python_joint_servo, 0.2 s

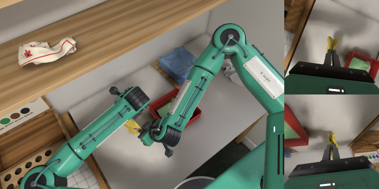R joints 113 -2 -113 117 59 -70 116, 478 124 137, 63 17 -76, -25 97 1, 8. L joints 93 39 -85 119 72 -96 -87, 559 148 193, 38 10 -92, 25 -97 0, 6. Torso joints 550. Base. Camera 134 279 938, 52 -26 -81, -53 -84 -7
right.servo_j([1.980, -0.036, -1.981, 2.047, 1.024, -1.228, 2.031])
right.gripper.move(0.008)
left.servo_j([1.629, 0.678, -1.488, 2.073, 1.260, -1.683, -1.526])
left.gripper.move(0.006)
torso.move(0.550)
base.move(0.000, 0.000, 0.000)

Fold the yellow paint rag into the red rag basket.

right.servo_j([1.970, -0.052, -2.029, 2.080, 0.864, -1.255, 2.112])
right.gripper.move(0.006)
left.servo_j([1.646, 0.666, -1.521, 2.122, 1.166, -1.712, -1.434])
left.gripper.move(0.007)
